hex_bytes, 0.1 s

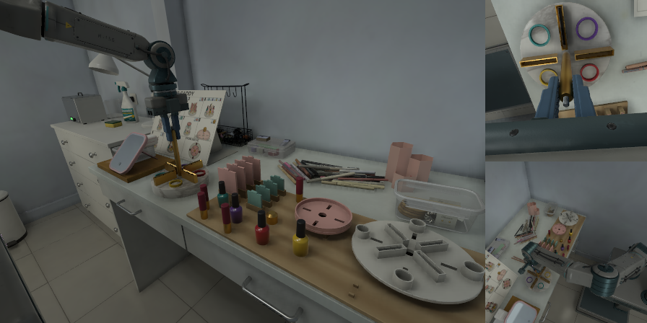R -224 184 696, 0 100 0, 72 0 69, 15. Base. Camera 349, -2 37 93, 100 7 0

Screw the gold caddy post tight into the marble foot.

80380480180A7F09D8FFF800800800
